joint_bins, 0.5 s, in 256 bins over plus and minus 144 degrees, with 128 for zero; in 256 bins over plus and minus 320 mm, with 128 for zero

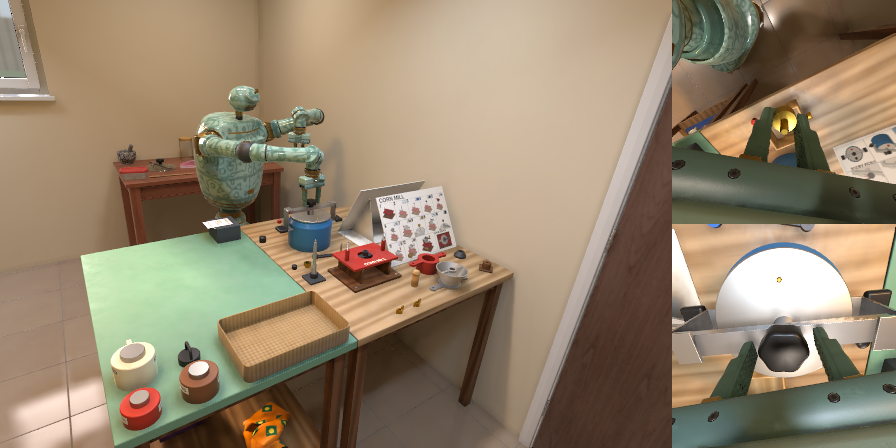R joints 105 19 -94 44 -121 111 10, 658 -219 205, 0 0 -100, -35 -93 0, 62. L joints 122 33 -88 116 152 -116 54, 392 107 312, 0 0 -100, 93 36 0, 24. Torso joints 282. Base. Camera 1428 -1620 782, -38 84 -39, 90 44 6

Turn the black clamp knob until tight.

132 127 126 125 129 132 124 144 128 128 128 128 128 128 128 1 128 128 128 128
